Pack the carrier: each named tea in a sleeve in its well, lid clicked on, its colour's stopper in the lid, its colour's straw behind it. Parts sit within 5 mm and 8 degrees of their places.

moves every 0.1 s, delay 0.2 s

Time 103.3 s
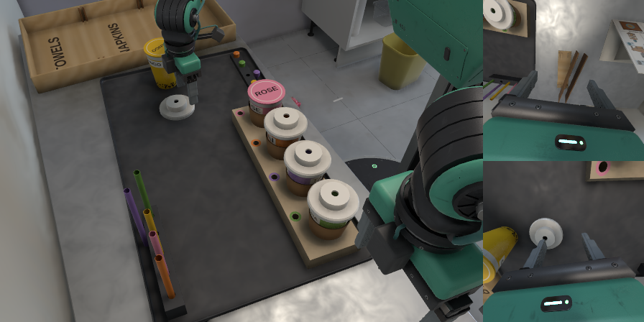C550 R461672455499600500546500411069e500603539 L538609297500600500532500405099e627579284

R490515511500503501500
R496510505
R499505502
R501502500
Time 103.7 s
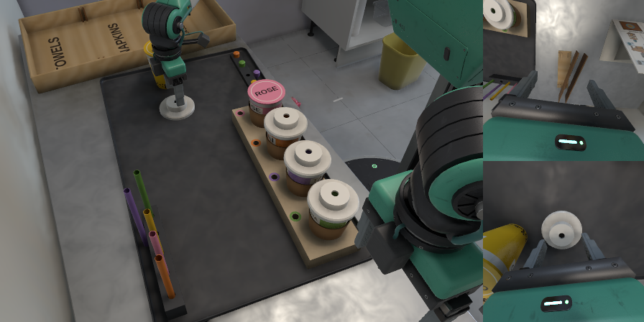C550 R455680461499600500542500409069e501605540 L538609297500600500532500405099e627579284

hold
hold
hold
R501505501499500500500
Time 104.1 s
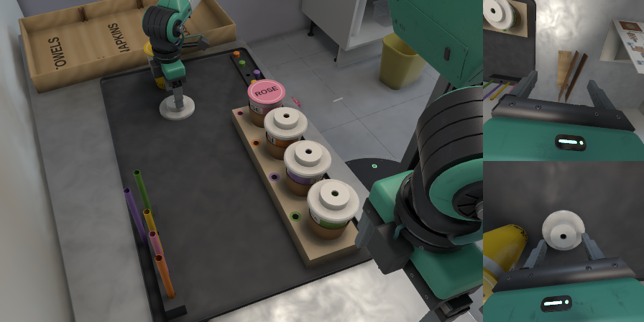C550 R454681461499600500542501409069e501606540 L539609297500600500532500405099e627579284

R502510502499500500497
R502513502
R501512501500500500497
R501509500
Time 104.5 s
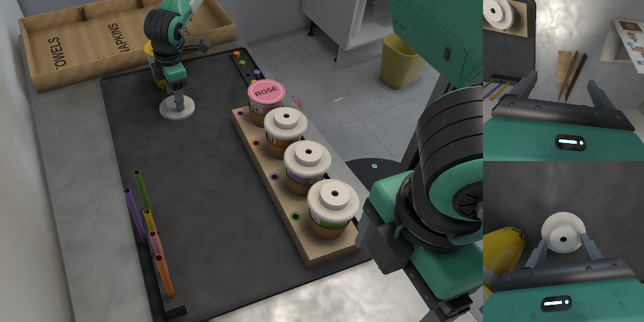C550 R455685462499600499542500409066e502607540 L539608297500600500532500405099e627579284

R501505501500500500497
hold
R500499501500500500497
hold
